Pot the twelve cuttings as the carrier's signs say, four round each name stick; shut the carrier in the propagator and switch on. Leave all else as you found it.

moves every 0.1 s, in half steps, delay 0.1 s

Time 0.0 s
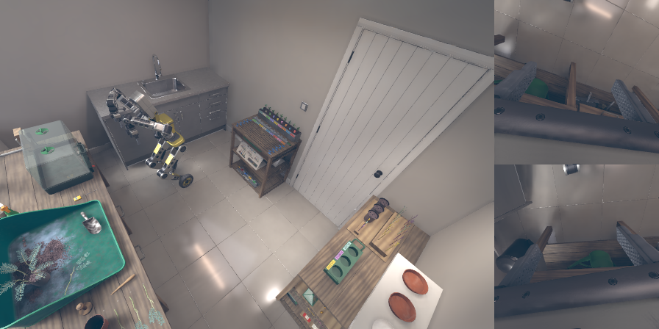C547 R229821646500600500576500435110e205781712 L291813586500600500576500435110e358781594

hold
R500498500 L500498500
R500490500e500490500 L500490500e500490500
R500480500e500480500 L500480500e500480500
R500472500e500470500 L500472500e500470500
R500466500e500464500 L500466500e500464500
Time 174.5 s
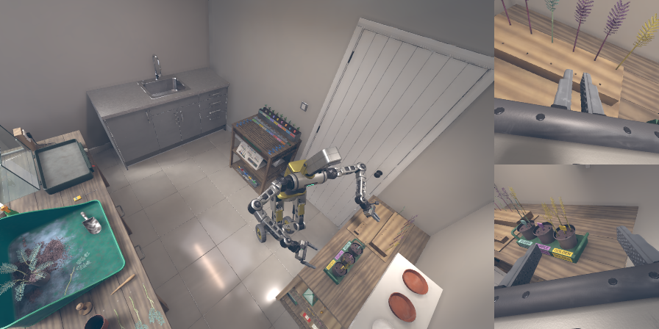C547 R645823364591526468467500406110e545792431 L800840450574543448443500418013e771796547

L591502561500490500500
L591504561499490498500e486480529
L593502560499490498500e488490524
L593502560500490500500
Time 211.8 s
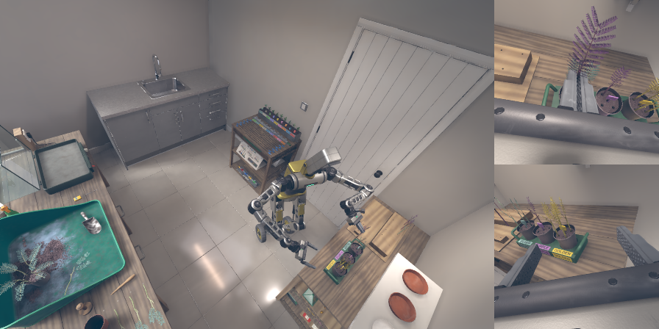C547 R645823364591526468467500406110e545792431 L736818409555543428420500439003e766802489

L415500422500524500500
L432500415500524500500
L461500412500518500500
L495500412500510500500
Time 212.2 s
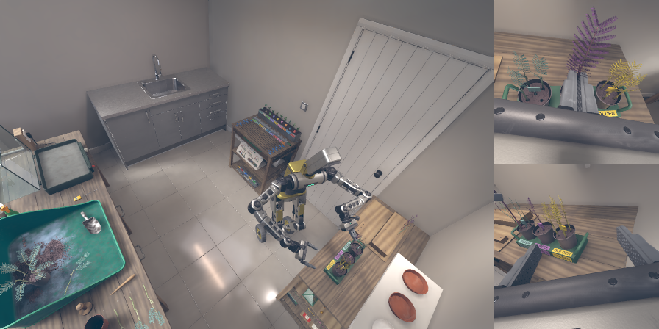C547 R645823364591526468467500406110e545792431 L718818393542544420411500454003e756802475

L519500417498506501500
L529502431
L525514454
L515532477500500500500
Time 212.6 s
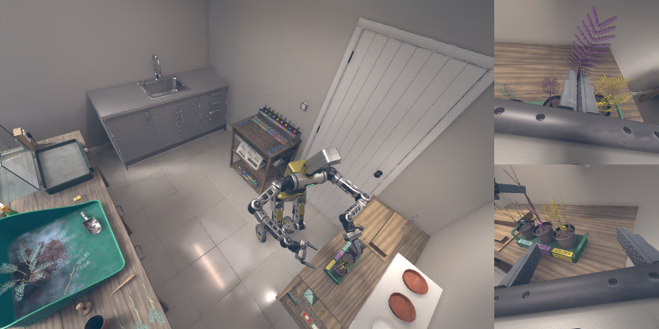C547 R645823364591526468467500406110e545792431 L719818376537543418409500459003e751802470

L508540493
L504532499
L503520501
hold
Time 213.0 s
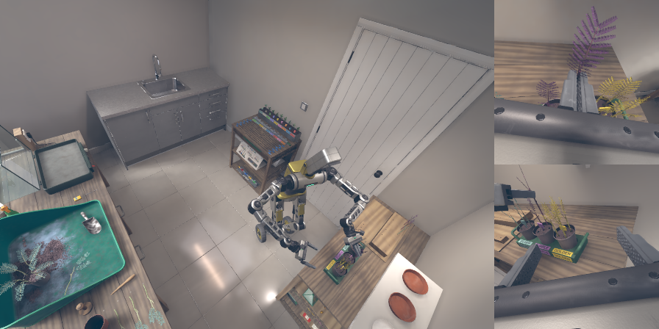C547 R645823364591526468467500406110e545792431 L721825372537543418409500459003e751805469

hold
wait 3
L502498499
hold
hold
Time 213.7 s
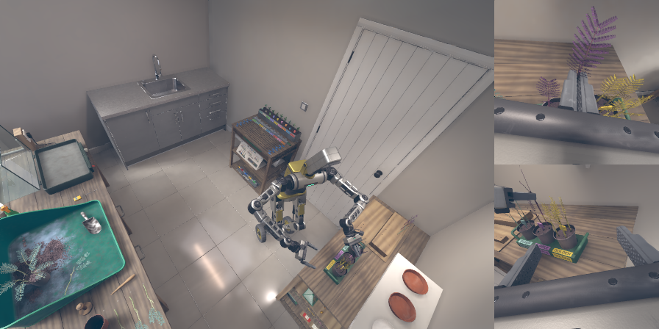C547 R645823364591526468467500406110e545792431 L721826373537543418409500459003e751806470

hold
L498508501
L498518501
L498526501
L500528500
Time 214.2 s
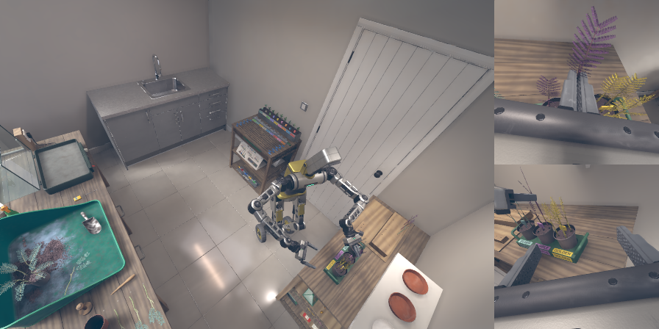C547 R645823364591526468467500406110e545792431 L721828373537543418409500459003e751807470

L500534500
L500538500
L500548500
L500552500
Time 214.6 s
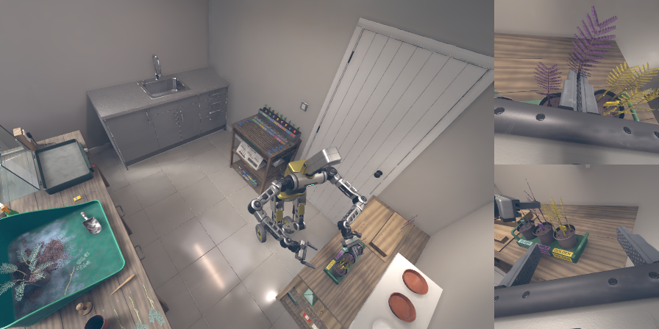C547 R645823364591526468467500406110e545792431 L721835373537543418409500458003e750810470

L500552500
L500546500
L501534502
L501522502
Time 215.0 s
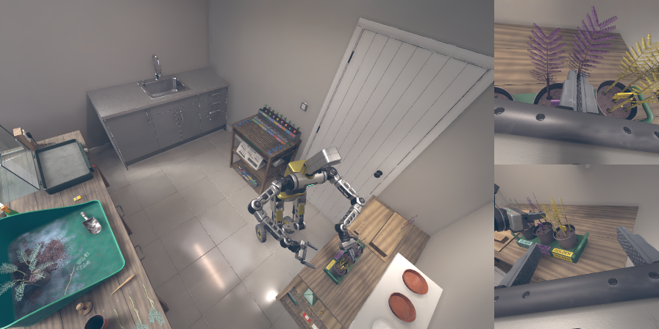C547 R645823364591526468467500406110e545792431 L721845372537543418409500458003e749816471

hold
hold
hold
L499500498500500500510
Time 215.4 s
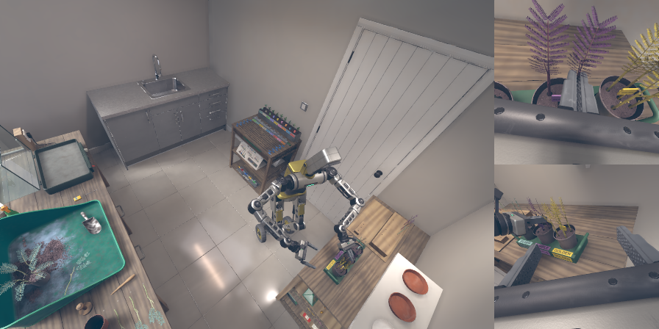C547 R645823364591526468467500406110e545792431 L721848373537543418409500458003e749817471

hold
L500500500
hold
hold
hold
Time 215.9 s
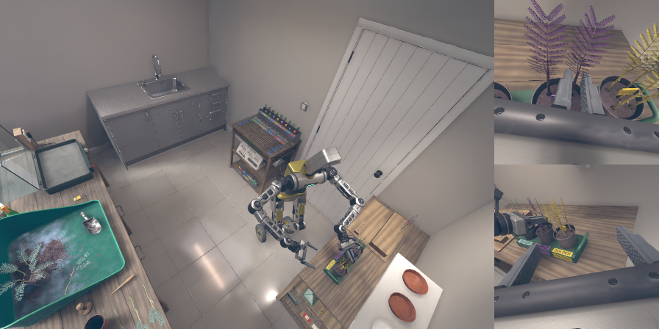C547 R645823364591526468467500406110e545792431 L721848373537543418409500458013e749817471

L498496505
L493492516
L485482534e512490508
L476472554e518484512
L473464569500498500500
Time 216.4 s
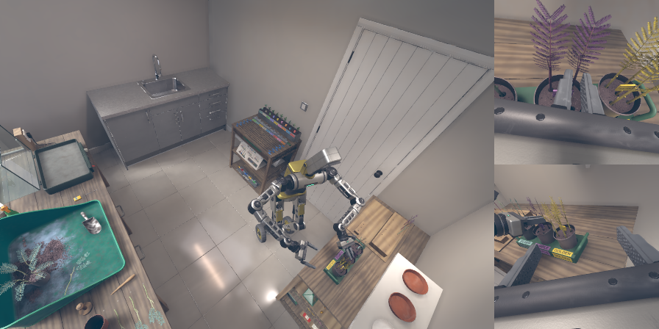C547 R645823364591526468467500406110e545792431 L720846376537543418409500459013e750816472

L481464578500496500500
L506470581500490500500
L543480582500482500500
L572490579500478500500
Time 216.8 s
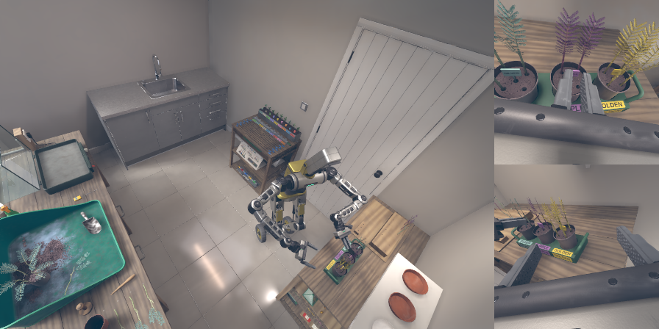C547 R645823364591526468467500406110e545792431 L717839392540543419410500456013e755814476

L588496577499476498500
L595498572499474498500
L597500567500476500500
L603502558500480500500
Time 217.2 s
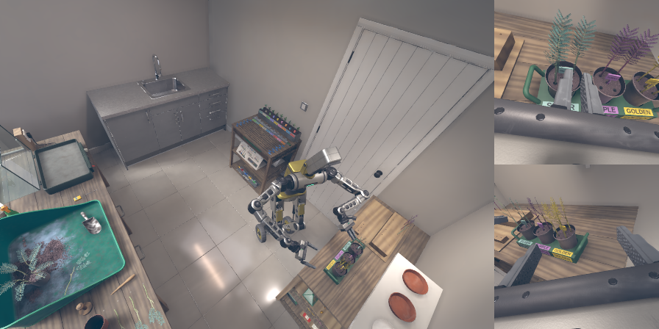C547 R645823364591526468467500406110e545792431 L734838409553542427419500441013e765813489

L606502551500484500500
L608504544500488500500
L607504537500490500500
L610504534500490500500
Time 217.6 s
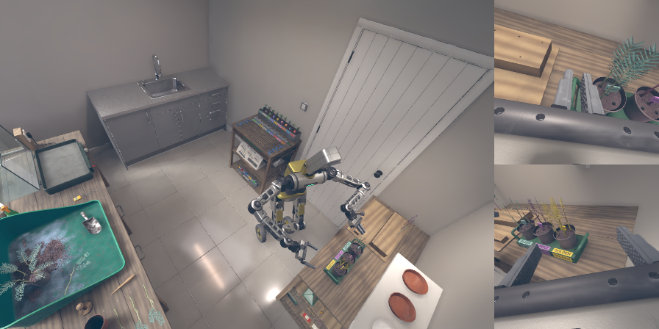C547 R645823364591526468467500406110e545792431 L756838420562542434427500432013e772809509

L610504534500490500500
L608506535499490498500
L608506535499490498500
L608504535500492500500
